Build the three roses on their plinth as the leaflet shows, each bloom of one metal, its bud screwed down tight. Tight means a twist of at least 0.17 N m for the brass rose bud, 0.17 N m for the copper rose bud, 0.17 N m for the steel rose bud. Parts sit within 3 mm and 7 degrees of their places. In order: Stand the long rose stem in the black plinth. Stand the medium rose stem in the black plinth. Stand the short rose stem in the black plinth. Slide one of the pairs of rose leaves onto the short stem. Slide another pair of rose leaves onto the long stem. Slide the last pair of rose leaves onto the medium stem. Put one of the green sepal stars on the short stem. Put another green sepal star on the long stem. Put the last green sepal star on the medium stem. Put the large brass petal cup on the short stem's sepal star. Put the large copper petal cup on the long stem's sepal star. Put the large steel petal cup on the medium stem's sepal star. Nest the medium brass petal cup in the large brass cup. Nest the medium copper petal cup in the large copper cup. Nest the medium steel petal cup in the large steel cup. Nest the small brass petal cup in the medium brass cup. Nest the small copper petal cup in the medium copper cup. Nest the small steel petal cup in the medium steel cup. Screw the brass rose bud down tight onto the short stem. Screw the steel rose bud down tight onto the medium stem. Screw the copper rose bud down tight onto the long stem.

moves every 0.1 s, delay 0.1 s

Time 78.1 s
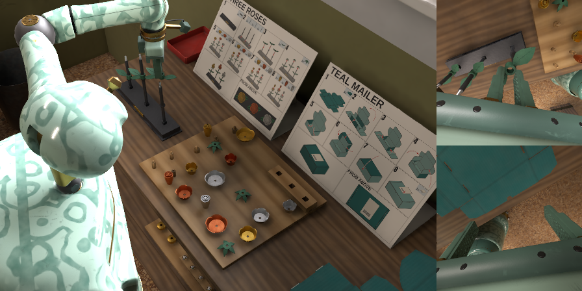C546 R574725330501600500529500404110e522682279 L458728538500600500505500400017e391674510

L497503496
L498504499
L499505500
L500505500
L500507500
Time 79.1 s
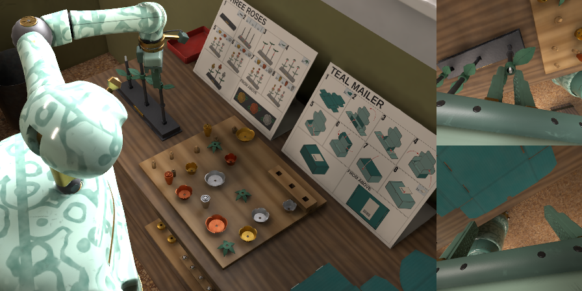C546 R574725330501600500529500404110e522682279 L456735536500600499504499400017e390674510

L500499500
hold
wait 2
L500509500
L500519500
L500526500
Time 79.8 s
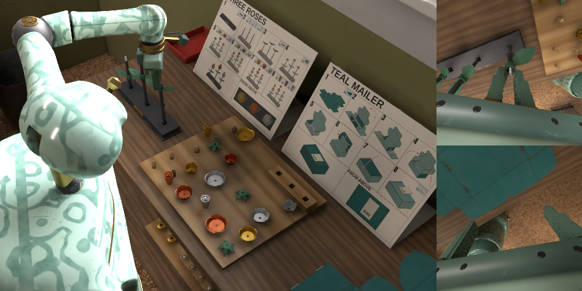C546 R574725330501600500529500404110e522682279 L457738536500600499505499400017e390674510

L500527500
L499523500
L499518499
L500513499
L500508500
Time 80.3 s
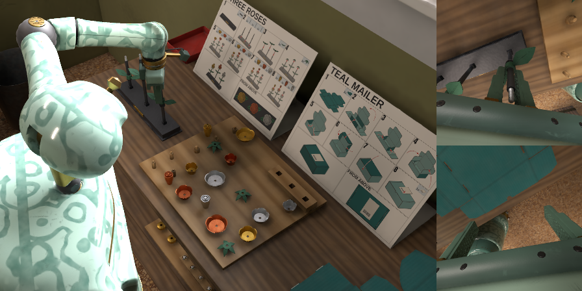C546 R574725330501600500529500404110e522682279 L457750536500600499504499400017e392676511

L499504500
L499501500
hold
hold
L500501500500500500540
L500501500500500500540
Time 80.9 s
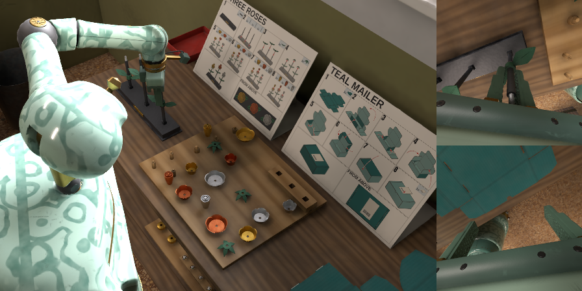C546 R574725330501600500529500404110e522682279 L457752536500600499505499400017e392676511

L499500500500500500540
L499499500500500500513
hold
hold
L500493500
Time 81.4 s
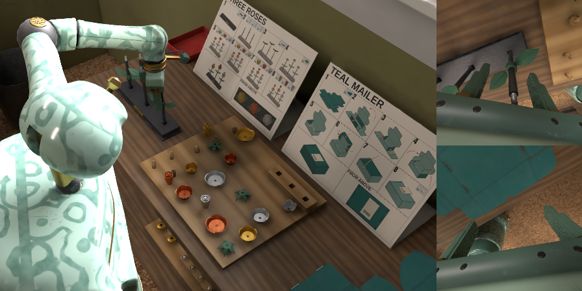C546 R574725330501600500529500404110e522682279 L456752536500600499505499400062e392676511

L500480500
L500467500
L499460499e494498497
L500463499500498500500e496499498
L502472500500496500500
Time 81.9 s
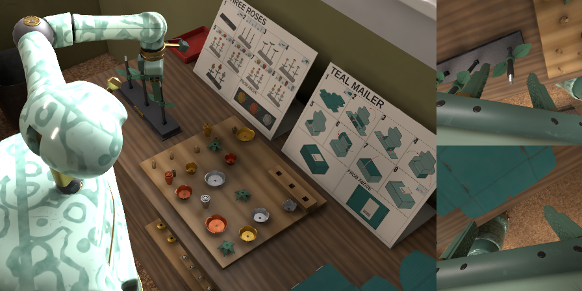C546 R574725330501600500529500404110e522683279 L456740536501600499505499400062e390674510

L508490501500492501500
L517511500500487501500
L526523497500483500500
L531526494500481500500
L534523490500481500500
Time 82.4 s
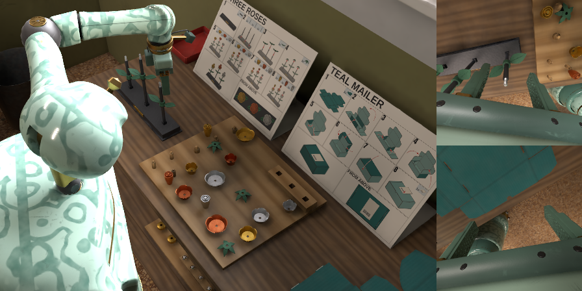C546 R574725330501600500529500404110e522683279 L463738536500600500523500403062e396676512

L535520486500482499500
L535517483501482499500
L534515480501482500500
L533515478500482500500
L532517477500482500500
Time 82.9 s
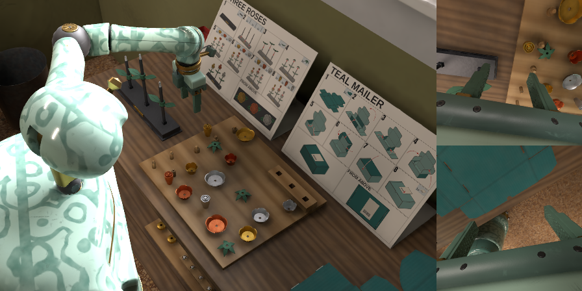C546 R574725330501600500529500404110e522683279 L482749528500600500555500417062e412684516

L529521477500482499500
L526525477500482499500
L521526480500481500500e523510498
L515525485501481500500
L509518491501486499500
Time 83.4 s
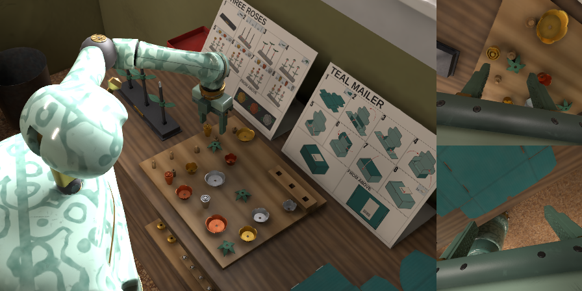C546 R574725330501600500529500404110e522683279 L497761517499600500580501440062e426692516

L502508496500494499500
hold
hold
hold
L498508498
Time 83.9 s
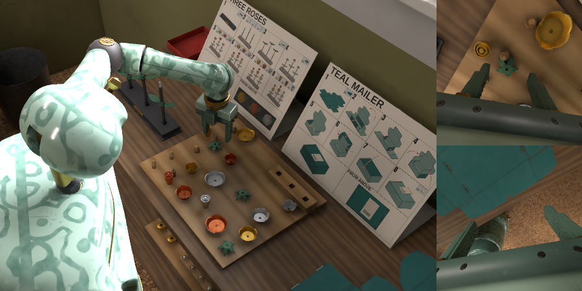C546 R574725330501600500529500404110e522683279 L499766514500600500587500451062e429694516

L497516495
L497519495
L498519497
L499515498
L499511499
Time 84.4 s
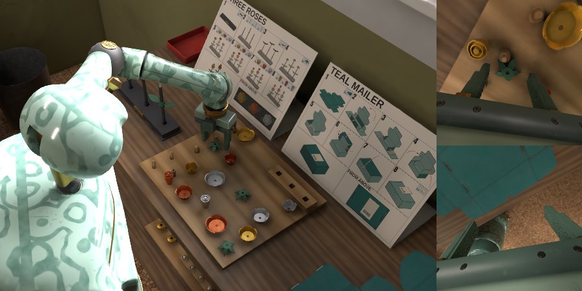C546 R574725330501600500529500404110e522683279 L498774513500600500587500451062e430696515

L500506500
hold
hold
hold
L499500500500500500477
hold
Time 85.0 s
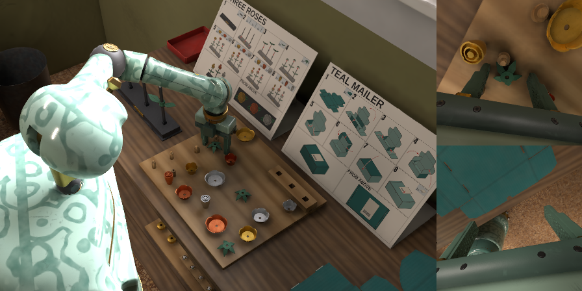C546 R574725330501600500529500404110e522683279 L498777512500600500587500451062e430698515

hold
hold
L500494500
L500482500500500500495
L498474500500503500500
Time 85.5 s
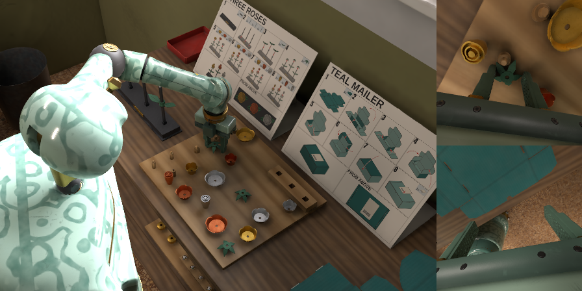C546 R574725330500600500529500404110e522683279 L498776512500600500587500451043e430697515

L493474499500509500500
L485473498500513500500
L476467499500516500500
L468463500500518501500
L463463502499519501500
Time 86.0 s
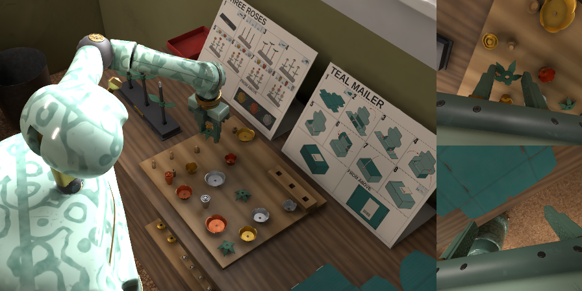C546 R574725330500600500529500404110e522683279 L492761512501600501577500436043e421690516

L461464505499519501500
L459467507500519501500
L459469510500518501500
L458471513499518501500
L457473517499519501500e460484484
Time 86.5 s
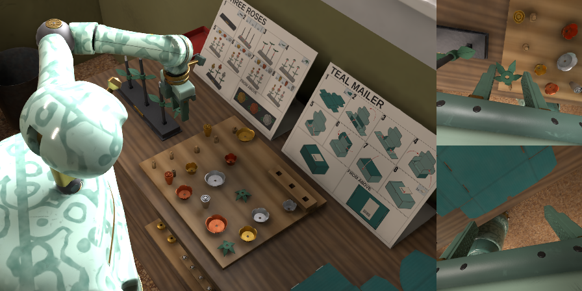C546 R574725330500600500529500404110e522683279 L471742515501600501550500414043e400678514

L456476521500519501500e462488482
L457479525500518500500e465491481
L458483529500518500500e470494482
L460488533500519501500e478498486
L463492536500518501500e485501490
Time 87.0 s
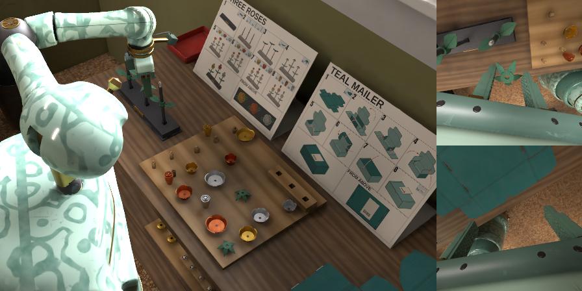C546 R574725330501600500529500404110e522683279 L449730527501600500518500402043e380672504

L467496539500518501500e492506495
L470500543501519501500
L475505545501518500500
L479509548501518500500
L484512549501518500500
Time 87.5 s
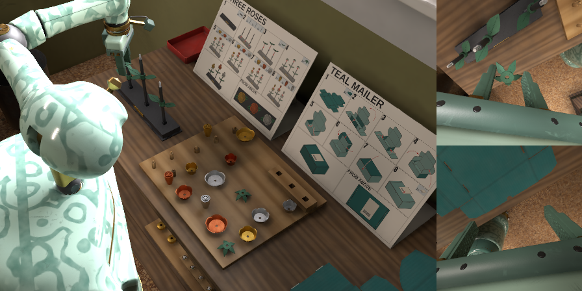C546 R574725330501600500529500404110e522683279 L432729549500600499483499401043e377675502

L489515549502519500500
L495515544502519500500
L499513535502518501500
L501509522502514501500
L501504510
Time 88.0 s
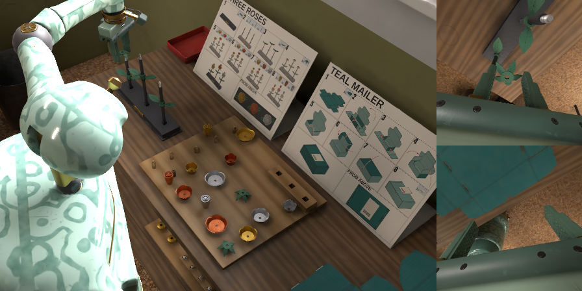C546 R574725330501600500529500404110e522683279 L427736572500600499450499413043e390679510

hold
L500499500
hold
hold
hold
hold
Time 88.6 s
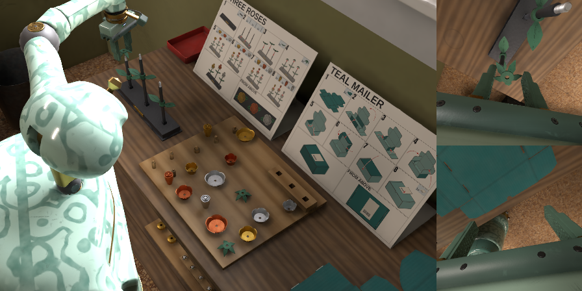C546 R574725330501600500529500404110e522683279 L427737575500600500445500416043e393679511

L500500500
hold
L500500500
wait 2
L499505504499501500500
L499510509
L499511509500501500500
L499511507
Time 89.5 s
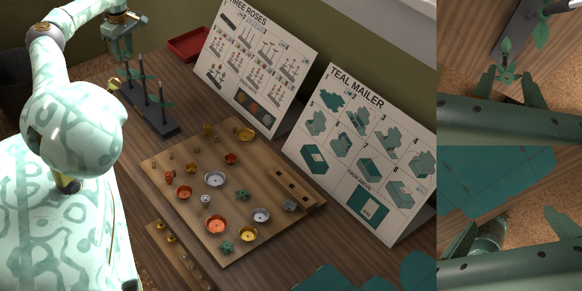C546 R574725330501600500529500404110e522683279 L427740577500600499444499417043e396680512

L499508503500501500500
L499505501
L500505500
L500505500
L500506499
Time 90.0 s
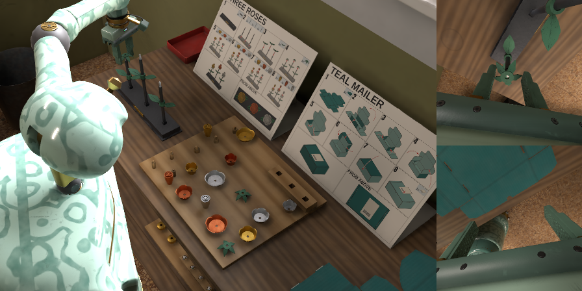C546 R574725330501600500529500404110e522683279 L427745579500600499444499417043e398681513

L500508499
L500509500
L500508500
L499505500
hold
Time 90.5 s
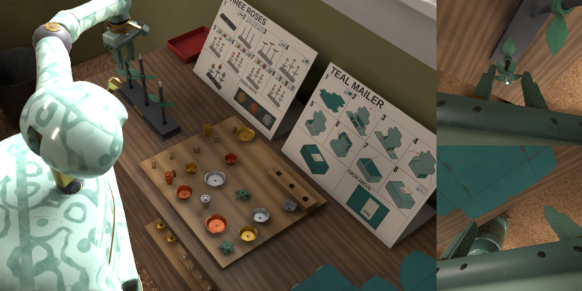C546 R574725330501600500529500404110e522683279 L427749579500600499443499418043e399681514

hold
hold
L500501500500500500520
hold
hold
hold
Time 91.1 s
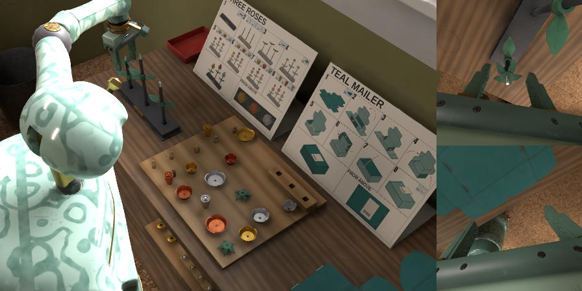C546 R574725330501600500529500404110e522683279 L427749578500600499443499418063e399681514

L499491500
L499478500
L501465498500499500500
L504456494500498500500
L509455487500498500500
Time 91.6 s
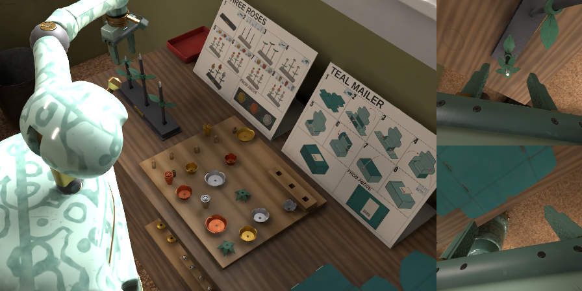C546 R574725330501600500529500404110e522683279 L427741578500600499444499417063e398680513

L518462477500497500500e488500496
L526473467500497500500
L531485461500497500500
L533494457499497500500
L535501455499497500500
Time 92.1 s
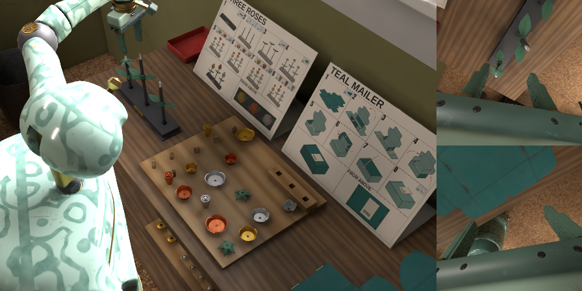C546 R574725330501600500529500404110e522683279 L438724565500600501448501414063e391679511

L536506455499497500500
L536509455499497500500
L535512456498497500500
L535514456498497499500
L535516456499496499500
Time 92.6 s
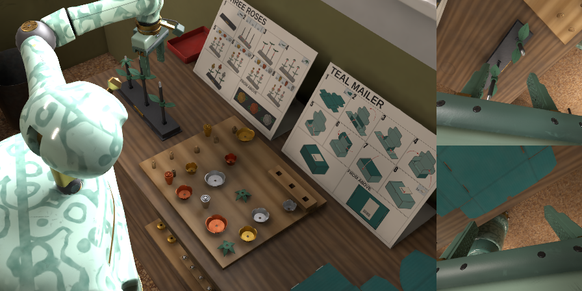C546 R574725330501600500529500404110e522683279 L456727542500600500453500412063e391678511

L534517457499496500500
L534517457499497500500
L534518457499497499500
L533519458500497499500
L533520459500497500500
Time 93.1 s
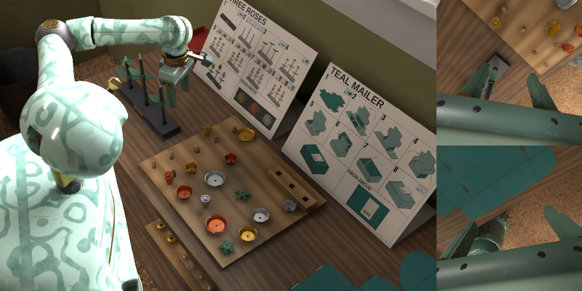C546 R574725330501600500529500404110e522683279 L475736519500600500459500409063e403680515

L533521459499497500500e539508506
L533521459499497499500
L532520460500497499500
L532523460500497500500
L532523461500497499500
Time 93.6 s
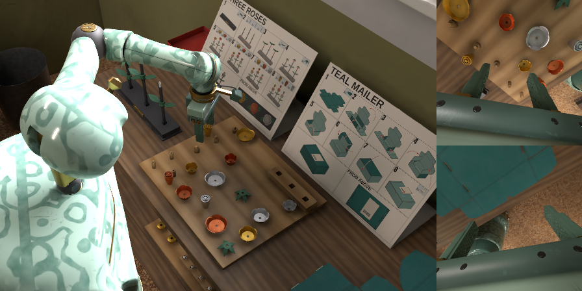C546 R574725330501600500529500404110e522683279 L493747497500600500465500406063e424685517

L532524461500497499500
L532524461500497499500
L532524462500497499500
L529523466500497499500
L523518474500497500500
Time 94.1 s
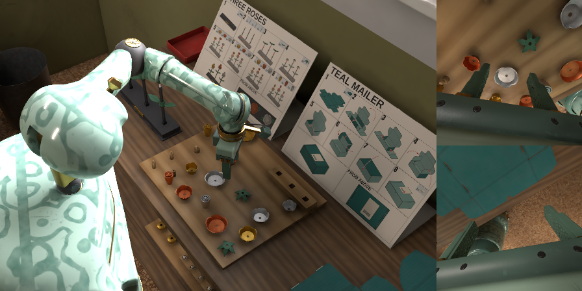C546 R574725330501600500529500404110e522683279 L510761476500600500470500404063e448693511

L514512483
L505505494500499499500
L501500499
hold
hold
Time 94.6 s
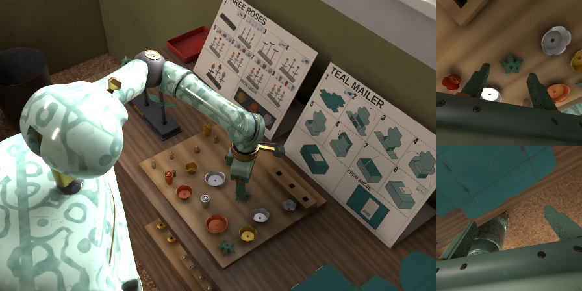C546 R574725330501600500529500404110e522683279 L517766468500600500474500404063e458697507

hold
L499508500
L499517500
L499521500
L499519500
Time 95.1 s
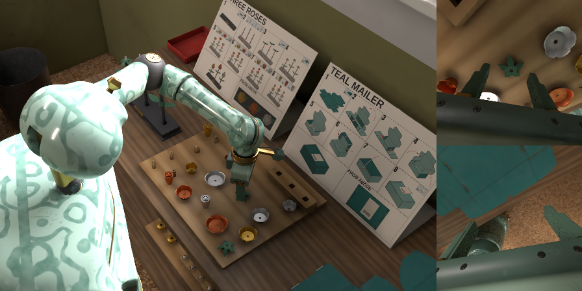C546 R574725330501600500529500404110e522683279 L517771468500600500474500404063e458699506

L499515500
L500510500
hold
L500501500
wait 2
L499501500500499500477
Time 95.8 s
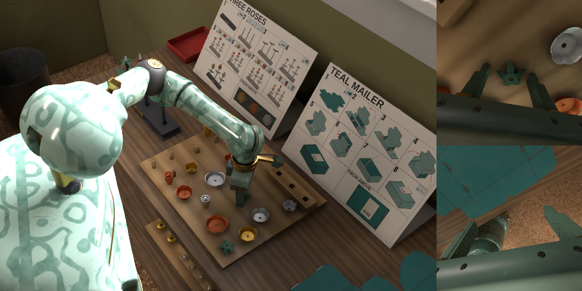C546 R574725330501600500529500404110e522683279 L517777468500600500473500404063e458702505

hold
hold
L500501501500500500495
L500494501
L500482501
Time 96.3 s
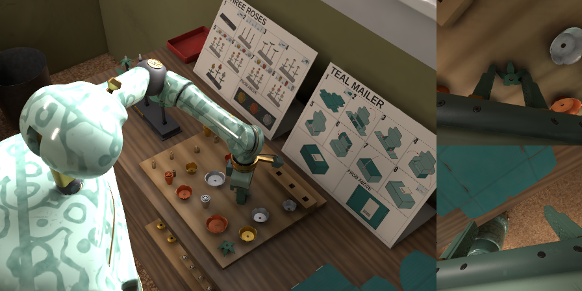C546 R574725330501600500529500404110e522683279 L516777468500600500474500403043e458702505

L498474502
L494474505500499500500
L489472513500497500500
L482467523500497500500
L476463531500497501500
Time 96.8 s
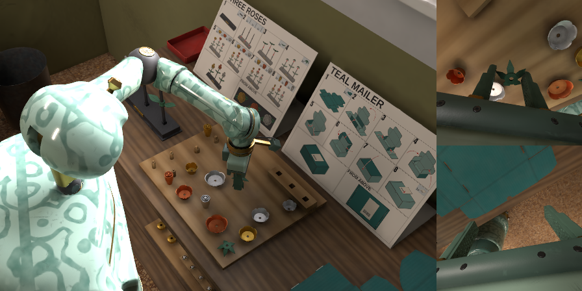C546 R574725330500600500529500404110e522683279 L513763472501600500477500403043e454696509

L473463534500497501500
L472465536500496501500
L472467537500496501500
L472468538500497500500
L471470538500497500500
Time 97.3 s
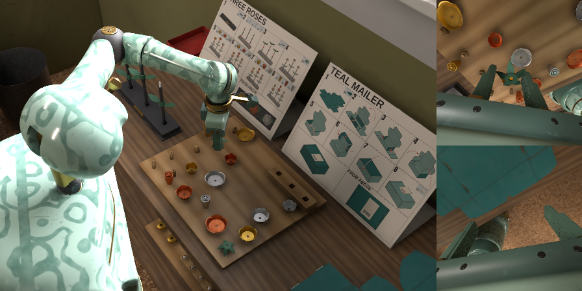C546 R574725330500600500529500404110e522683279 L499744491501600500483500401043e434686516

L471471540500496501500
L470472541500496501500
L470474541500497501500
L468476542500497501500
L468478543500496501500
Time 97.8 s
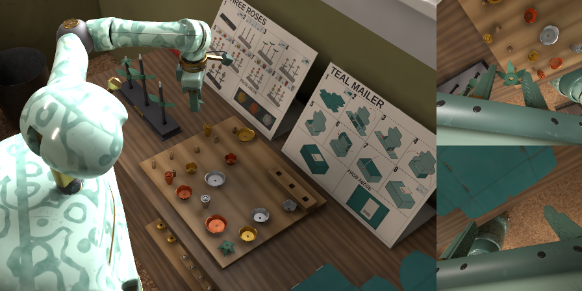C546 R574725330500600500529500404110e522683279 L484729512501600500489500401043e413681517

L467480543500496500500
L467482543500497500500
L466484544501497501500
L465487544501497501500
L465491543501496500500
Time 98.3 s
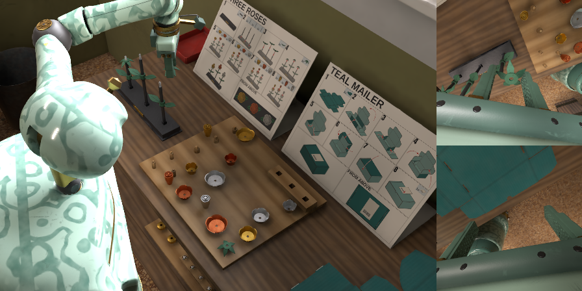C546 R574725330501600500529500404110e522683279 L466720535500600499495499400043e400679514

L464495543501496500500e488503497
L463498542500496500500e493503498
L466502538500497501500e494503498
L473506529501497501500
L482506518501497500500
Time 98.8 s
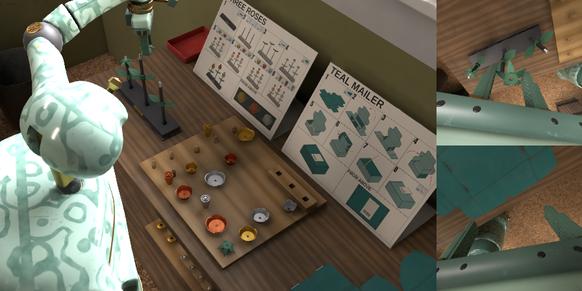C546 R574725330501600500529500404110e522683279 L448719557501600499502499400043e394680512

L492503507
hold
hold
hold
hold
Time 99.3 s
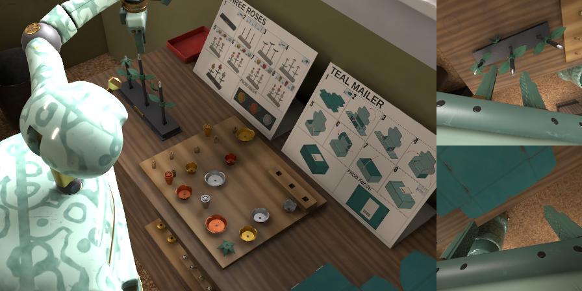C546 R574725330500600500529500404110e522683279 L445720560501600499504499400038e393680512

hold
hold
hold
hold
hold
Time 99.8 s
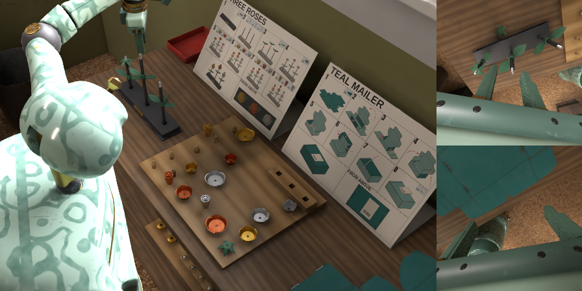C546 R574725330501600500529500404110e522683279 L445720560501600499504499400038e393680512

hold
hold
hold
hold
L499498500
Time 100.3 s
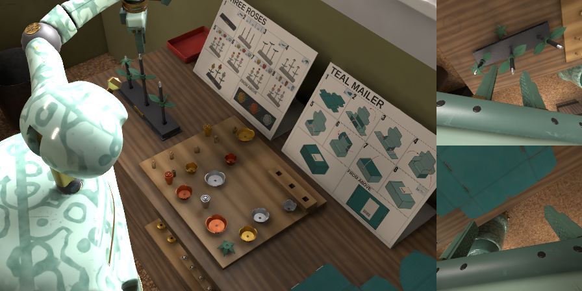C546 R574725330501600500529500404110e522683279 L445720560501600499504499400038e393680512

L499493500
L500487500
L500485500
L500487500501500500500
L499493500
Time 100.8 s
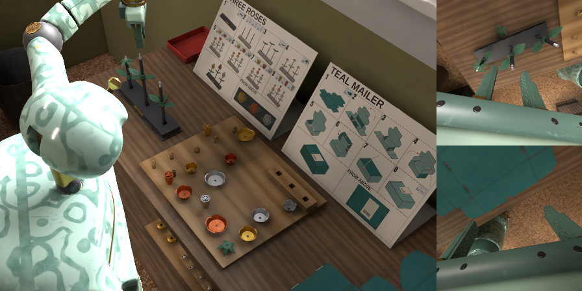C546 R574725330501600500529500404110e522683279 L445715560501600500504500400038e394679512

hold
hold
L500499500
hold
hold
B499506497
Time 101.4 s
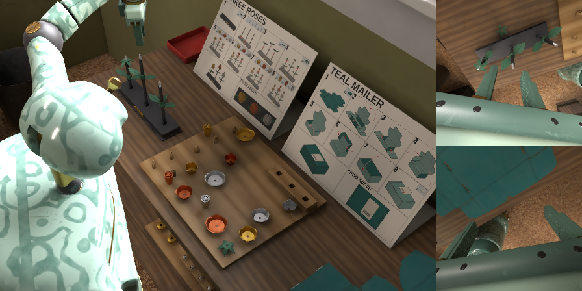C546 R574725330501600500529500404110e522683279 L445713560501600500504500400038e395679512

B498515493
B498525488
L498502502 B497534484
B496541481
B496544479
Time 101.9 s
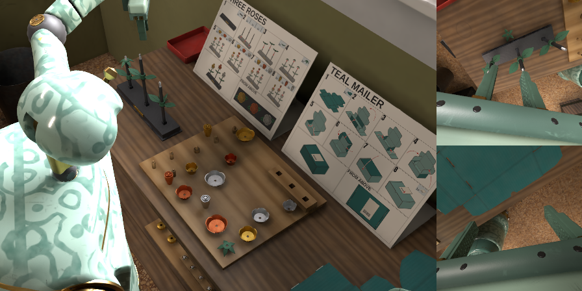C546 R568725334500600500526500403110e515683285 L447713568501600501500501400038e395679522

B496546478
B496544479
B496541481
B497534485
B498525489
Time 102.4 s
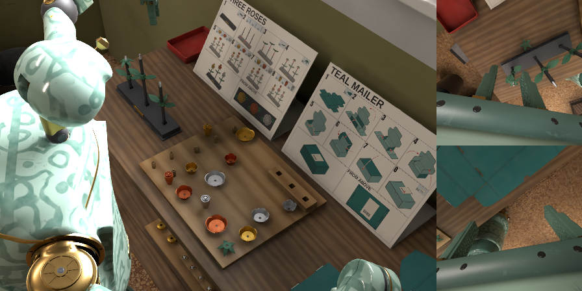C546 R556725345501600500518500402110e499683300 L453714588501600500493500400038e398679546

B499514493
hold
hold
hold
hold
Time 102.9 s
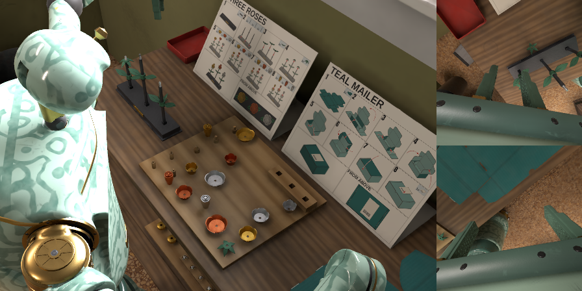C546 R553725348501600500516500401110e495683304 L456714594501600500490500400038e399679553

L500506498500508498528
L501511495499515496500
L501513494499518495500
L501514494499518495500
L501514493498518496500
